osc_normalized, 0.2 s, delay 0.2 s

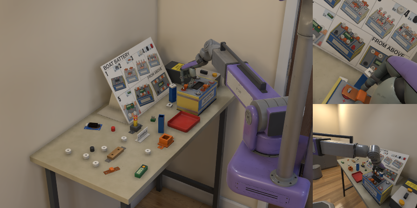R 565 -462 123, -2 20 -98, 99 -14 -5, 3, tips 14 31 122, 16 65 123, 7 33 70, -8 28 65, -17 31 56. Base. Camera -220 1504 1245, 37 -78 -50, -90 -44 0

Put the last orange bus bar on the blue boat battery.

[0.000, 0.000, 0.000, 0.000, 0.000, 0.000, 0.88, 0.003, -0.007, 0.000, 0.000, 0.009, 0.000, 0.000, 0.002, 0.008, 0.000, 0.000, 0.007, 0.000, 0.000, 0.000, 0.000, 0.000, 0.000]
